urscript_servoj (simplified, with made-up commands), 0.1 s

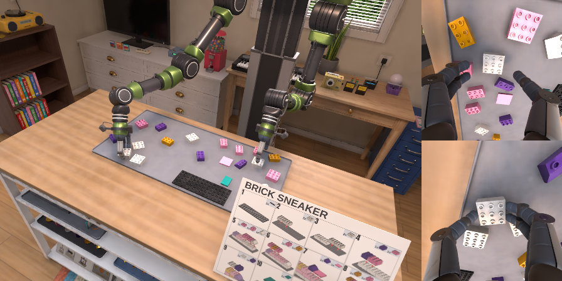R joints 18 41 48 30 -64 127, 713 -378 890, -2 -1 -100, -88 -48 2, 47, tips 0 -33 146, 12 32 147, -12 32 147. L joints -12 -2 119 -9 -80 -166, 470 150 935, -2 0 -100, 100 5 -2, 76, tips 0 47 146, 12 -46 147, -12 -46 147. Torso joints 667. Base. Camera 1371 286 1662, -73 -30 -61, -43 90 8
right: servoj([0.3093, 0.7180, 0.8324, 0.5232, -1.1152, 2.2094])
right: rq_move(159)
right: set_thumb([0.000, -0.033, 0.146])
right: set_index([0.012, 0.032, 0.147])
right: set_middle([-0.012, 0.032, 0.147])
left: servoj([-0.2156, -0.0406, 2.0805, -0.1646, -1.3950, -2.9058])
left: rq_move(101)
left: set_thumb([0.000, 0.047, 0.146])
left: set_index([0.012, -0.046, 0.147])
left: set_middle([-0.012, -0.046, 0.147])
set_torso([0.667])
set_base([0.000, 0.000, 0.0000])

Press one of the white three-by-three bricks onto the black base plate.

right: servoj([0.3097, 0.7193, 0.8283, 0.5239, -1.1131, 2.2077])
right: rq_move(196)
right: set_thumb([0.000, -0.020, 0.143])
right: set_index([0.012, 0.022, 0.145])
right: set_middle([-0.012, 0.022, 0.145])
left: rq_move(100)
set_base([0.000, 0.000, 0.0001])
